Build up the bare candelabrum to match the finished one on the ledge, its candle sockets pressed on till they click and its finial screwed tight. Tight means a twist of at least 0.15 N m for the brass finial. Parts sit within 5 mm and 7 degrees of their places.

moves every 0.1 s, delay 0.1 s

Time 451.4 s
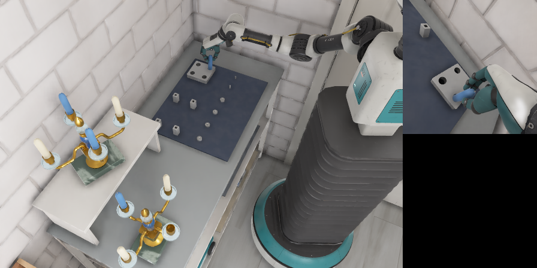C554 R507794572500600500400500509013t514531625i524560626m506560625r490540563l479539557e602747534

R502467497r500500497l501501498
R501458490501501499500m500496499r500500497l500500498
R501453480501503498500
R502454470501506496500t502512497i499493498r500501497l500500498
R504460463501509496500i498492498m499495498
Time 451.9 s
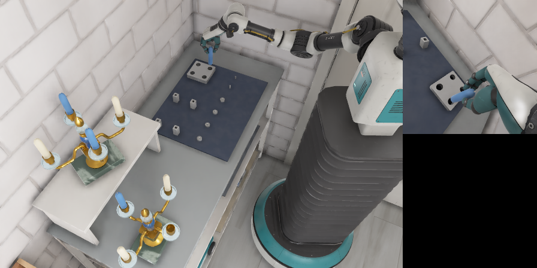C554 R507777568501600501401501511013t514532625i524560626m507560625r490540559l479540553e603745537

R505465459501513497500t502514496l500501498
R507470461501515498500r500501499
R507477469500513499500
R507484478500510500500r499501499
R505491488500506500500
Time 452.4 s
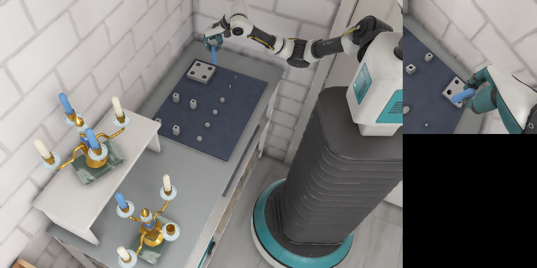C554 R510760550505600502405504532013t514532625i524560626m506560625r490542557l478541551e599750527

hold
hold
R500498499
hold
B500504506
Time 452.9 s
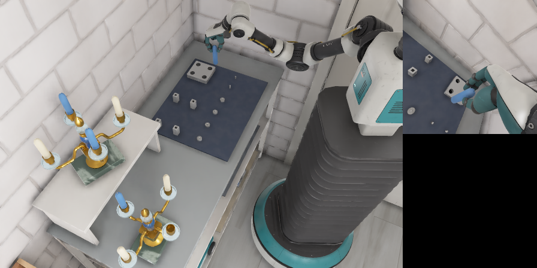C554 R511758547505600501407504537013t514532625i524560626m506560625r490542556l478541551e598751525

B500512517
B500521529
B500529541
B499537552
B498543561
